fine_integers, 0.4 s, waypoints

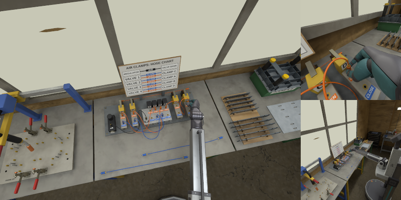R 978 -280 92, 58 31 -75, 45 -89 -3, 0, tips 13 38 122, 16 62 122, 7 33 70, -8 29 64, -17 31 56. Base. Camera 493 103 1165, 47 -7 -88, -19 -98 -2
97772,-27950,9204,-27051,-6283,-10092,0,1274,3770,12197,1579,6182,12209,666,3252,6961,-788,2870,6370,-1710,3128,5598,0,0,0

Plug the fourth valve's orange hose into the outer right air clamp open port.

97720,-27974,7993,-27032,-6245,-10023,0,1460,4683,11892,1695,5358,11995,662,3265,6916,-863,2921,6236,-1622,3083,5729,6,-3,-1
